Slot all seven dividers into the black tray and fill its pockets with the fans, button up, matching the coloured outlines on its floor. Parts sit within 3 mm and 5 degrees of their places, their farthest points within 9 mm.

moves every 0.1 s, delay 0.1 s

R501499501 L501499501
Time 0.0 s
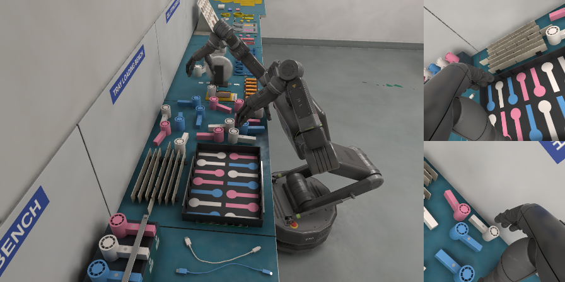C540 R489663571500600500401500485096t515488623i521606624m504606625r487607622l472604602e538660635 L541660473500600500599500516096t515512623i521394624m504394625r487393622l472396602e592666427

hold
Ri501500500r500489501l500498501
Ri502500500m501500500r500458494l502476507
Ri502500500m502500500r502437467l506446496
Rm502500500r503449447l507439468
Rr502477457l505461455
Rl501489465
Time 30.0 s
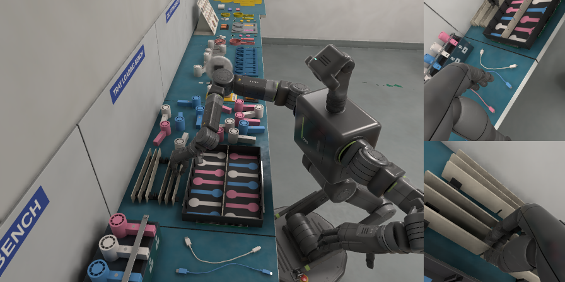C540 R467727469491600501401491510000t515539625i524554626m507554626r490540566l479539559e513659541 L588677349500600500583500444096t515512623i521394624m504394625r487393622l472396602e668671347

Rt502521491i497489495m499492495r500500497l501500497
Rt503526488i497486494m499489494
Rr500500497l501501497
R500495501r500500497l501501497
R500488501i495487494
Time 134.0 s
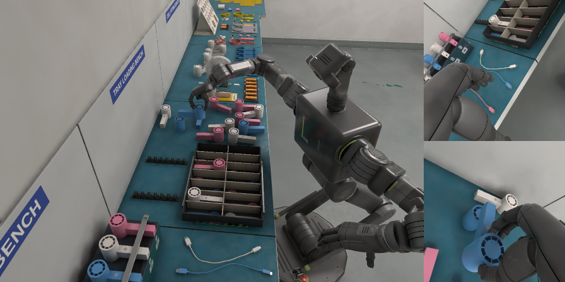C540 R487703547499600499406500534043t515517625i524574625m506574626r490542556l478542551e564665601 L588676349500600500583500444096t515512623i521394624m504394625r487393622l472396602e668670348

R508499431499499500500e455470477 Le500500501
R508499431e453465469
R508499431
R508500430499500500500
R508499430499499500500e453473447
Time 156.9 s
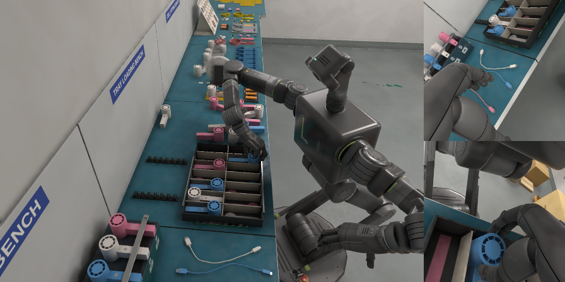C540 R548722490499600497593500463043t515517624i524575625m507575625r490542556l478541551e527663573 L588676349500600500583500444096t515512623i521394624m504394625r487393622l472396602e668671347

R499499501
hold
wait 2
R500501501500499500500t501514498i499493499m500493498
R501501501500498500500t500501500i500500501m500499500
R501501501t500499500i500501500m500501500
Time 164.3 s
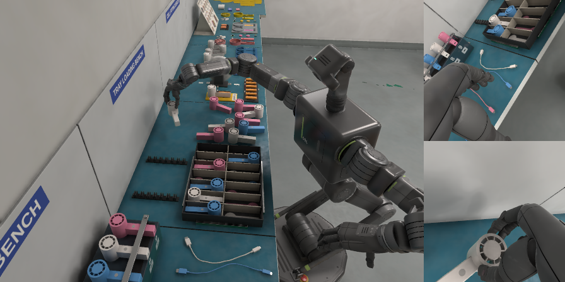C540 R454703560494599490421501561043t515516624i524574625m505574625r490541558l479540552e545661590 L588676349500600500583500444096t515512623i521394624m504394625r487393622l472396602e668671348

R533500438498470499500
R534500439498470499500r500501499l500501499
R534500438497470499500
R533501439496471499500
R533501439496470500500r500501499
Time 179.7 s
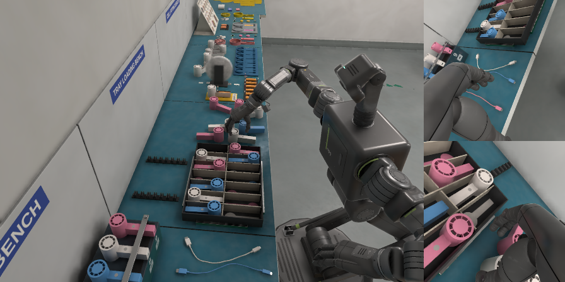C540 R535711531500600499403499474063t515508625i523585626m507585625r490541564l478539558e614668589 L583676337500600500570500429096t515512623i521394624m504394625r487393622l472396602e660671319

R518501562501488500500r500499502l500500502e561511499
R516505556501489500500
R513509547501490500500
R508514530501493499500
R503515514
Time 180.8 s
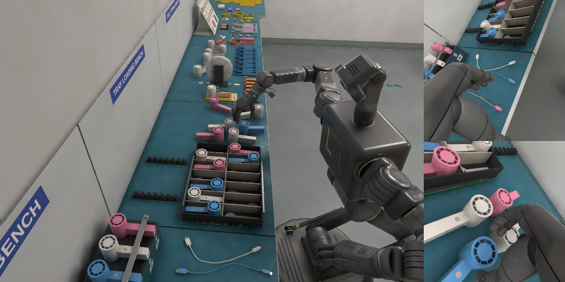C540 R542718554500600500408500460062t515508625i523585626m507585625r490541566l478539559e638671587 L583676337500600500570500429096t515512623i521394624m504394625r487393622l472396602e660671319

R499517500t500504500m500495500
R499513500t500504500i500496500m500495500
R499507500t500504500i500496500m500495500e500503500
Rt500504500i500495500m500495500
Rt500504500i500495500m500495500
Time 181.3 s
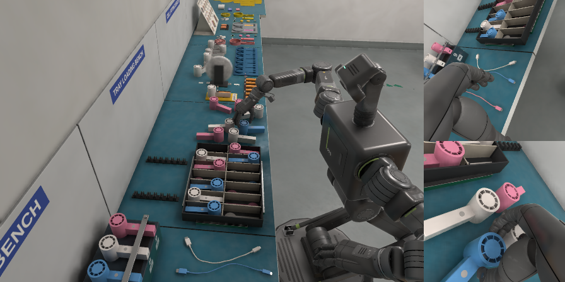C540 R542724554500600500408500460050t515514625i523579626m507578625r490541566l478539559e637671587 L583676337500600500570500429096t515512623i521394624m504394625r487393622l472396602e660671319

Rt500499500i500494500m500499500
Ri500494500
R499499500t500504499i500498499m500497499
R499492500t501517498i500495499m499493498r500500498l501500499
R499482500t502526495i499491498m499489497r500500497l501500497
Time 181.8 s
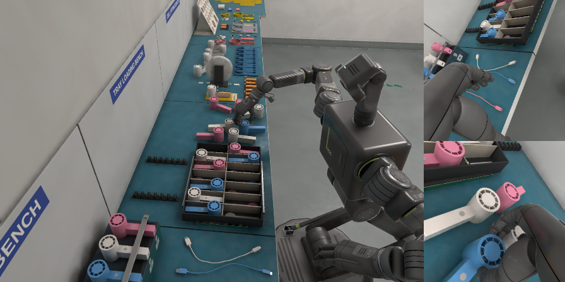C540 R542723554500600500408500460045t515514624i524574625m506575625r490541565l479539559e637671587 L583676337500600500570500429096t515512623i521394624m504394625r487393622l472396602e660671319

R499466500t502528494i499488497m499488496
R499456497500498500500i499486497m500486496r500500497
R499456486500488500500t501526494r500500497l500500498
R499465475501477500500l500500498
R499480465501467500500t501527494r500500497l500501498e469498504
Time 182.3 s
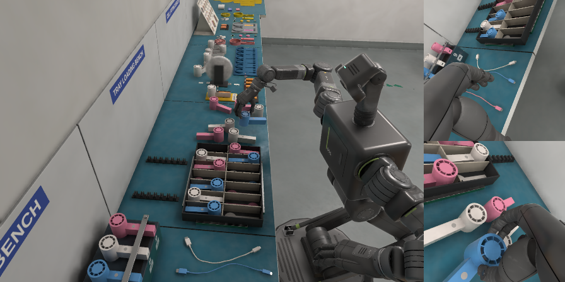C540 R542706550499600500413500450043t516516624i524574625m506574625r490540561l479540555e633671588 L583676337500600500570500429096t515512623i521394624m504394625r487393622l472396602e660671319

R500493460501463499500e466498504
R500499457501460499500r500501497l500501498
R500500457501461499500
R500500456500460499500
R501500457500461499500r499501499l500501498
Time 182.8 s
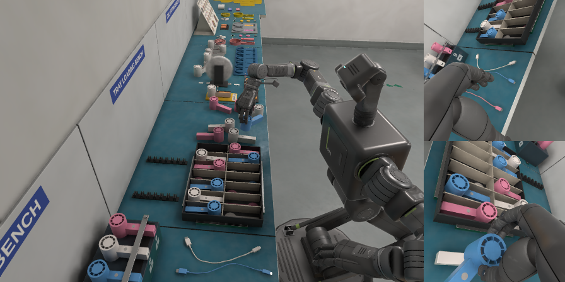C540 R543703530500600502462502408043t515516624i524574625m506574625r491541557l479541553e613667589 L582676337500600500570500429096t515512623i521394624m504394625r487393622l472396602e660671319

R501499457500460499500
R501499457501460499500
R500499458501460499500t503527493r500501499e442487480
R500500457501460499500
R500499458501461499500
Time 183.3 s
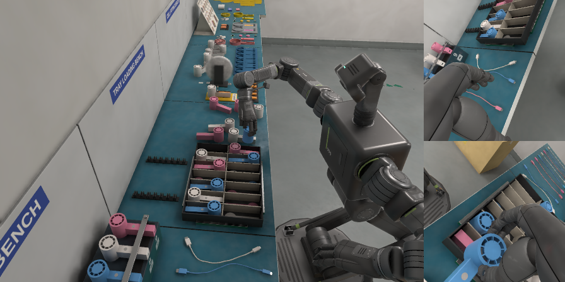C540 R543703506499600503538503408043t516516624i524574625m506574625r490543556l478542551e584661580 L582676337500600500570500429096t515512623i521394624m504394625r487393622l472396602e660671319

R501500457501461499500
R501499458501461499500e446492457
R502499457501461499500e448492450
R502499457501461498500e452493445
R502500458501461498500e457496441
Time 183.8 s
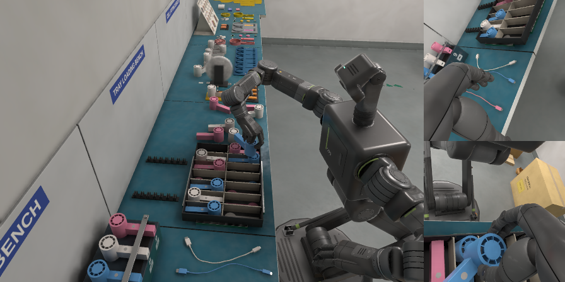C540 R544703484499600505588503453043t516516624i524574625m506574625r490543556l478542551e557658557 L582676336500600500570500429096t515512623i521394624m504394625r487393622l472396602e660671319

R501500458501460498500e462497437
R501499458501461499500e468498434
R502504461502464499500e475501435
R502510466501468499500e483498442
R502516479501479499500e492494463
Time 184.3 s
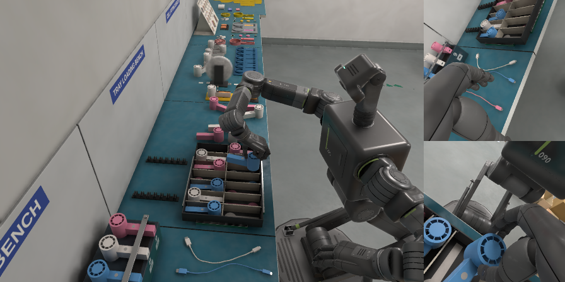C540 R545704465499600506599500512043t516516624i524574625m506574625r490543556l478542551e542657525 L582677336500600500570500429096t515512623i521394624m504394625r487393622l472396602e660671319

R501516492500491500500e497498483
R501511500e499502496
R500504502
hold
hold
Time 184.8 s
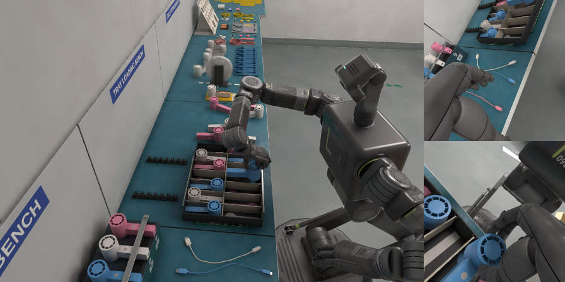C540 R545710461499600507597499525043t516516624i524574625m506574625r490543556l478542551e541657521 L582676337500600500570500429096t515512623i521394624m504394625r487393622l472396602e660671319

hold
hold
R501499502500499500500
hold
R502499502
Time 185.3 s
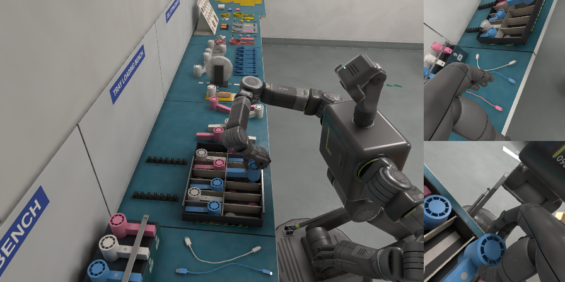C540 R545710461499600507597499526043t516516624i524574625m506574625r490543556l478542551e541657521 L582677336500600500570500429096t515512623i521394624m504394625r487393622l472396602e660671319

hold
hold
hold
R500501501498501500500
R501505502496501501500
R501513502
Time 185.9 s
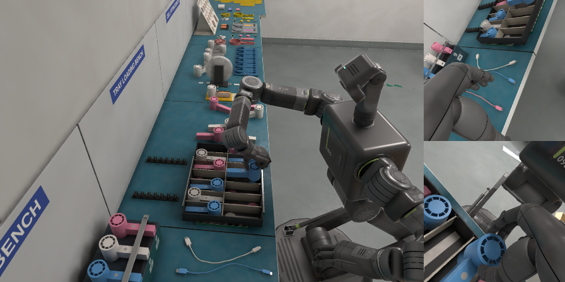C540 R545711461498600503597501525043t516516624i524574625m506574625r490543556l478542551e541658523 L582677336500600500570500429096t515512623i521394624m504394625r487393622l472396602e660671319

R501519502
R501522501
R501521500e499509498
R501515500
R501509501
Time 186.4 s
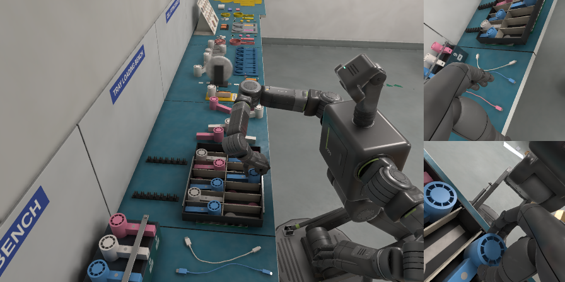C540 R545721461498600503597501525043t516516624i524574625m506574625r490543556l478542551e541663523 L582677336500600500570500429096t515512623i521394624m504394625r487393622l472396602e660671319

R501504501
Rt501527494i497486497
R500499501
hold
hold
R501500501t501514498i499493499m500493498
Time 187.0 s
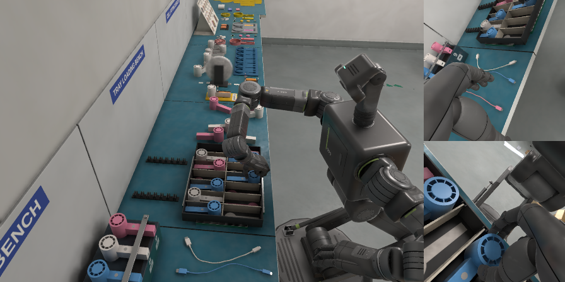C540 R545722461498600503597501525043t515516624i523574625m506574625r490543556l478542551e541664523 L582677336500600500570500429096t515512623i521394624m504394625r487393622l472396602e660671319

R501501501500500499500t501500500i501500500m500499500
R501501501t500499500i500501500m500501500
Rt500499500i500502500m500502500
R501498501t500499500i500502500m500502500
R501495501t500498500i500503500m500503500
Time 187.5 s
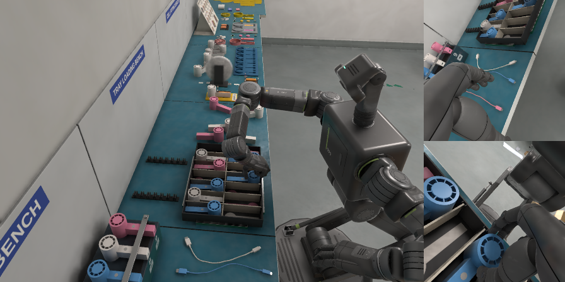C540 R545723461499600503597500525048t516513624i523576625m506576625r490543556l478542551e541664523 L582677336500600500570500429096t515512623i521394624m504394625r487393622l472396602e660671319

R500482503500501501500t500493500i500508500m500508500r500500503l500499503
R499471508500503501500t499494500i500508500m500508500r500499504
R495471526499510500500t499496500m500506500r500498507l501498506e509482530
R490480545499517500500l500499504
R487489560499522500500t500501500r500501503l500500503
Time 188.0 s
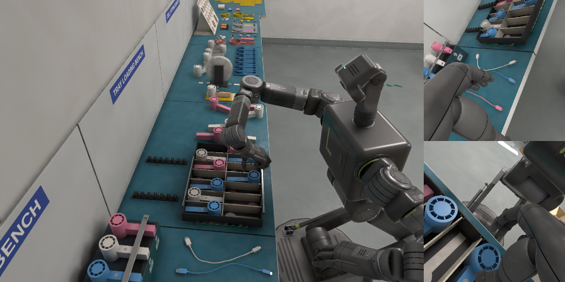C540 R543712470499600503599501512063t515507624i523585625m506585625r490541563l478540556e544658534 L582677336500600500570501429096t515512623i521394624m504394625r487393622l472396602e660671319

R486496564499524500500t500501500r500500502l500500502e529502562
R486499565499525500500r500500502e534503559
R486500563499524500500e536504552
R486499564499525500500l501500501e538505547
R486500565500525500500r500499501e539504541
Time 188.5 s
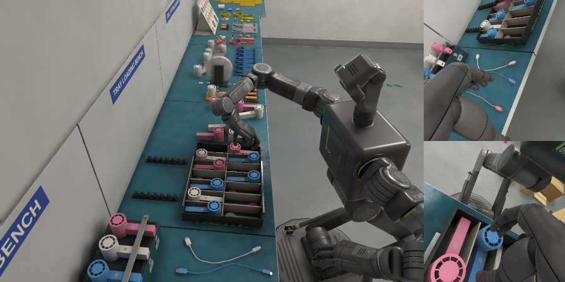C540 R536711503500600501595501470062t515508624i523585625m506585625r490541565l478540558e561660563 L582677336500600500570500429096t515512623i521394624m504394625r487393622l472396602e660671319

R486499565500525500500e537502534
R486501564500524500500l500499501
R487504559500522500500
R489508550500519500500
R493513532500512500500
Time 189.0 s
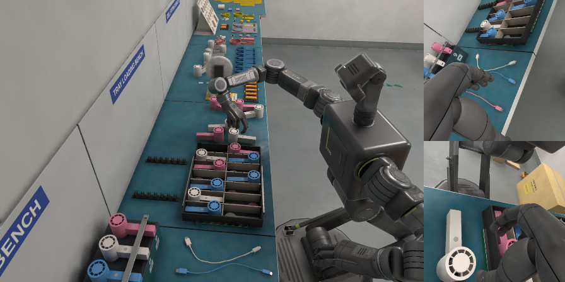C540 R529714535500600500574500432062t515508624i523585625m506585625r490540566l479539560e577663576 L582676337500600500570500429096t515512623i521394624m504394625r487393622l472396602e660671319

R496515515500506500500
R499510503
hold
hold
hold
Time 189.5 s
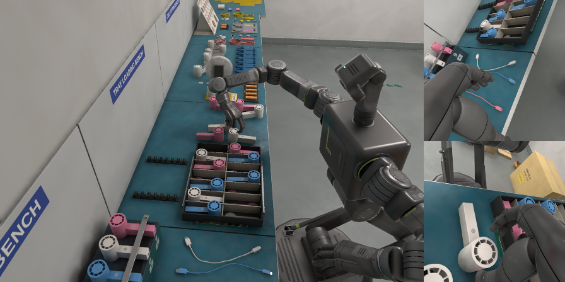C540 R528717537500600500572500431062t515508624i523585625m506585625r490540566l479539560e579665577 L582676336500600500570500429096t515512623i521394624m504394625r487393622l472396602e660671319

hold
hold
R499500499
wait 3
R500508500t500505500i500495500m500495500
R501515500
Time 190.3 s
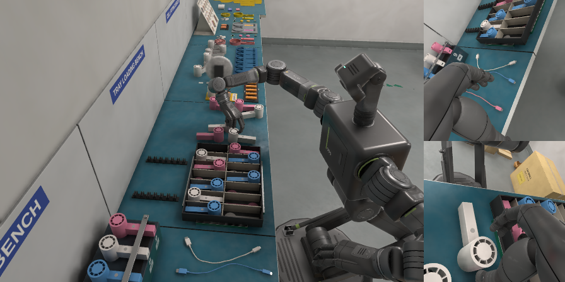C540 R528717536500600500572500431062t515508624i523585625m506585625r490540566l479539560e578665577 L582676337500600500570500429096t515512623i521394624m504394625r487393622l472396602e660671319

R501517501t500505500i500495500m500495500
R500512501t500504500i500495500m500495500
R500507500t500504500i500495500m500495500
Rt500504500i500495500m500495500
Rt500499500i500499500m500495500
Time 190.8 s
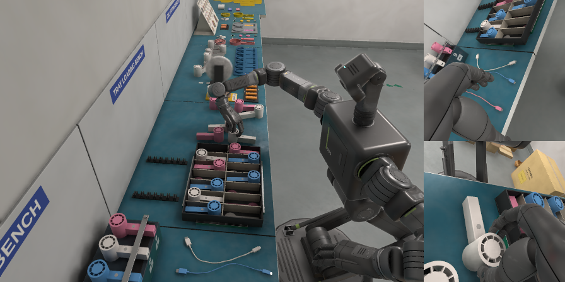C540 R528724536500600500572500431047t515515624i523577625m506577625r490540566l479539560e578667577 L582676337500600500570500429096t515512623i521394624m504394625r487393622l472396602e660671319

Rt500500499m501500500
Rt501510499i500495499m500497499r500500499l500501499
R500498501t501522497i499490499m500493498r500500497l501500497
R500492501t502527495i499487498m499488497e500494500
R500482500r500500497l501501497
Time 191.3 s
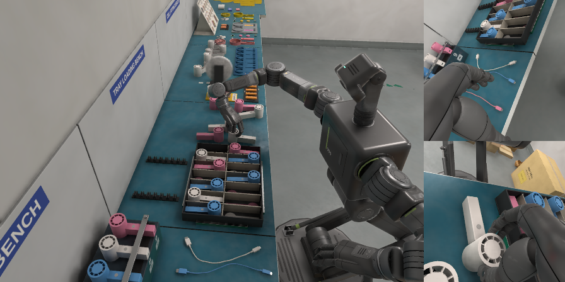C540 R528723537500600500572500431043t515517624i524576626m506575625r490540564l479539557e578666577 L582676337500600500570500429096t515512623i521394624m504394625r487393622l472396602e660671319

R500468499t502526494i499484497m500486496r500500497l501501497
R500458497m500486496r500500497
R499457485501499500500r500500497l500500498
R499462469501499499500
R498477451502499498500r500501497l500500498e478489484
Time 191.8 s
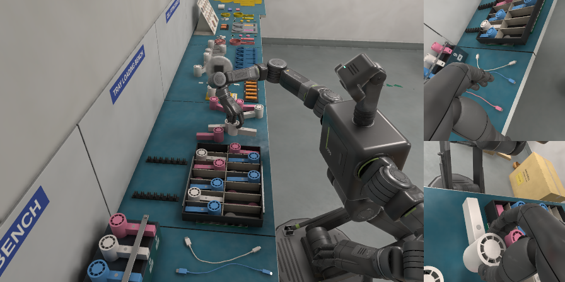C540 R528705531500600501573500431043t515517625i524574626m506574625r490540560l479540554e576661575 L582676337500600500570500429096t515512623i521394624m504394625r487393622l472396602e660671319

R497491439502499498500e472490478
R496499434502499498500e467492472
R497499433501499498500t502527493r499501499l500501499e467495469
R497500435501499498500e467495465
R497501436501499498500e468496462
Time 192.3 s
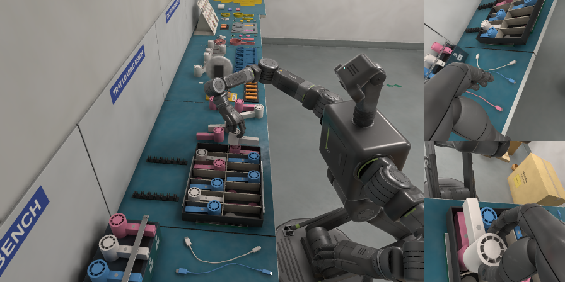C540 R527703501503600504574500432043t515517624i524574626m506574625r490541557l479540552e560657561 L582677336500600500570500429096t515512623i521394624m504394625r487393622l472396602e660671319

R497506441501499499500r500501499l500501499e471497461
R498512450501499499500e476502465
R499515469
R500517488
R500510500
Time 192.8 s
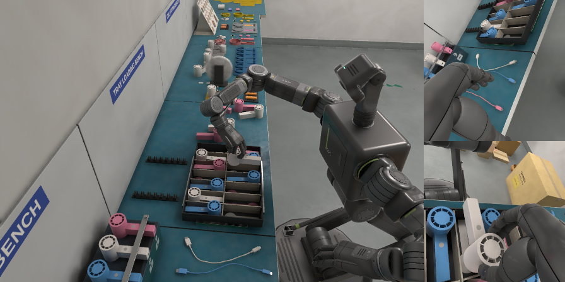C540 R526708477505600507575500434043t515517624i524574626m506574625r490542556l478542551e550658547 L582677336500600500570500429096t515512623i521394624m504394625r487393622l472396602e660671319

R501503502
hold
hold
hold
hold
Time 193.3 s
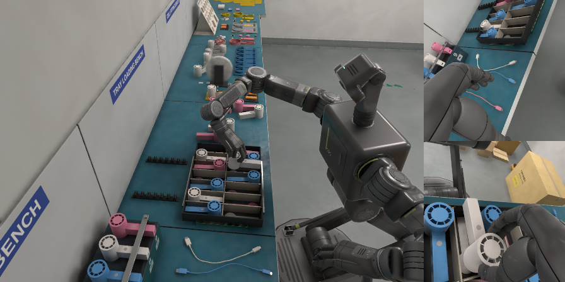C540 R526710477505600506575500434043t515517624i524574626m506574625r490542556l478542551e550659547 L582677336500600500570500429096t515512623i521394624m504394625r487393622l472396602e660671319

hold
R501499503
hold
hold
hold
R500501501499500500500
